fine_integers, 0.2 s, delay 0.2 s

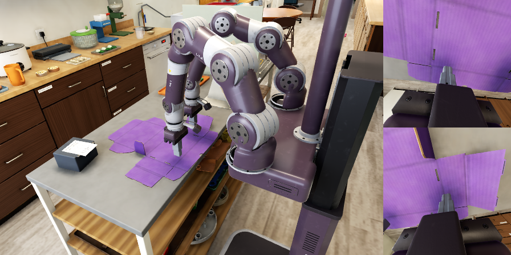R 437 -109 41, 0 0 -100, 1 -100 0, 0. L 388 90 40, 1 0 -100, 1 -100 0, 0. Base. Camera -114 739 673, 47 -71 -53, -85 -53 -5
43664,-10876,4111,-31374,-131,-76,0,38833,9004,4046,31395,106,135,0,0,0,0

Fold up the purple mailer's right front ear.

36198,-17538,3824,-31406,-126,77,0,35313,9910,3753,31424,116,-8,29,3,7,6
